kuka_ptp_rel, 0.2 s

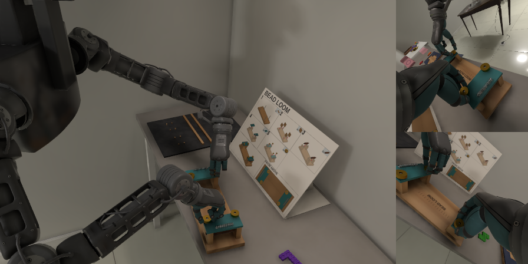R joints 31 37 -46 108 37 -66 18, 526 -108 97, 0 1 -100, 84 54 1, 21, tips 15 25 125, 24 62 126, 6 60 126, -10 40 66. L joints 44 34 -51 88 81 -72 -52, 527 108 96, -1 1 -100, -4 100 1, 21, tips 15 -25 125, 24 -62 126, 6 -61 126, -10 -40 66. Torso joints 411. Base. Camera 586 -791 866, -11 82 -56, 99 14 0

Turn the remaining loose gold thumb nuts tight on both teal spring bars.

R: PTP_REL {A1 -0.01, A2 -0.05, A3 -0.02, A4 0.00, A5 -0.04, A6 -0.01, A7 0.04}
R: GRIP(5.1)
R: SET_thumb({thumb_x 0.9, thumb_y 9.7, thumb_z -1.7})
R: SET_index({index_x -0.7, index_y -5.8, index_z -0.3})
R: SET_middle({middle_x 0.0, middle_y 1.6, middle_z -0.9})
R: SET_ring({ring_x 0.0, ring_y 0.0, ring_z -1.1})
L: PTP_REL {A1 -0.02, A2 0.06, A3 0.02, A4 0.04, A5 0.01, A6 -0.02, A7 -0.01}
L: GRIP(5.8)
L: SET_thumb({thumb_x 0.0, thumb_y -8.6, thumb_z -1.5})
L: SET_index({index_x -0.6, index_y -1.3, index_z -1.3})
L: SET_middle({middle_x 0.1, middle_y -1.0, middle_z -1.0})
